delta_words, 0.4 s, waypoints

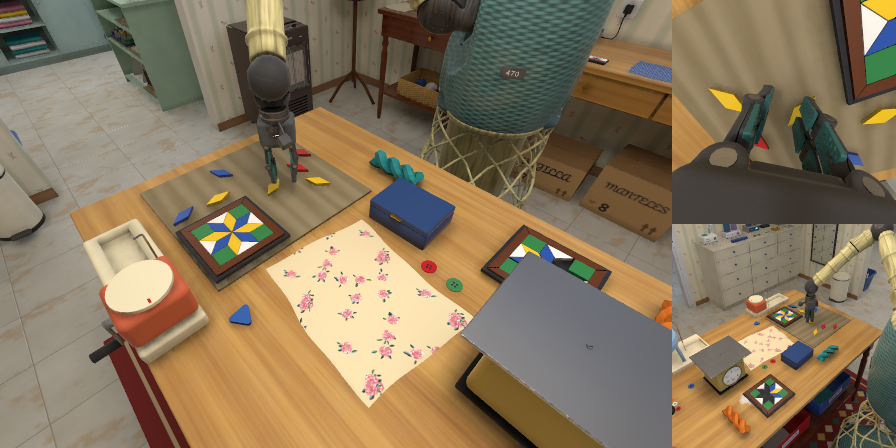R -137 501 681, 0 100 0, -100 0 -8, 37. Base. Camera 577, -1 71 70, 100 1 0

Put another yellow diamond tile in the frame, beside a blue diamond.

R left 36 down 27 away 13 ccw 1 B500500500
